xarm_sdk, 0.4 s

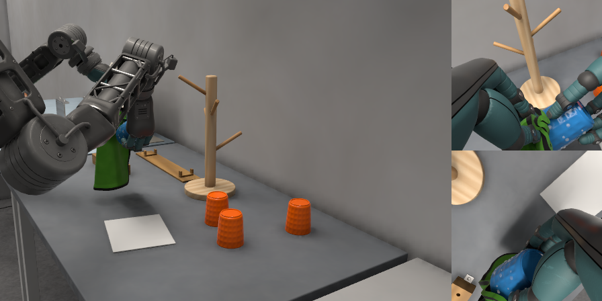R 453 -56 996, 5 88 -47, 1 -47 -88, 44, tips 15 17 125, 21 77 126, 4 77 126, -13 68 122. L 455 -2 1022, -1 -34 -94, -100 5 -1, 3, tips 16 -32 124, 22 -50 126, 4 -49 126, -12 -47 122. Base. Camera 7 -1094 1262, 55 79 -27, 82 -56 2
right.set_servo_cartesian([453.2, -56.3, 996.2, -117.9, -1.8, -2.5])
right.set_gripper_position(393)
right.move_thumb(15.1, 17.2, 124.6)
right.move_index(21.4, 76.6, 125.5)
right.move_middle(3.9, 76.5, 126.0)
right.move_ring(-12.5, 68.3, 121.8)
left.set_servo_cartesian([454.5, -1.7, 1022.1, -179.5, -19.8, -92.9])
left.set_gripper_position(24)
left.move_thumb(15.7, -32.1, 124.3)
left.move_index(21.9, -50.4, 125.7)
left.move_middle(4.2, -49.2, 125.5)
left.move_ring(-12.2, -46.9, 122.0)
base.move(0.0, 0.0, 0.0)

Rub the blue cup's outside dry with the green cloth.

right.set_servo_cartesian([453.2, -56.1, 996.4, -117.8, -1.8, -2.5])
right.set_gripper_position(261)
right.move_thumb(17.4, 44.7, 118.4)
right.move_index(20.3, 58.7, 121.8)
right.move_middle(4.6, 65.3, 123.3)
left.set_servo_cartesian([454.8, -3.1, 1021.1, -179.6, -19.9, -92.9])
left.set_gripper_position(0)
left.move_thumb(21.4, -77.3, 100.0)
left.move_index(17.1, -22.4, 109.7)
left.move_middle(5.3, -34.8, 117.2)
left.move_ring(-12.1, -46.7, 121.9)
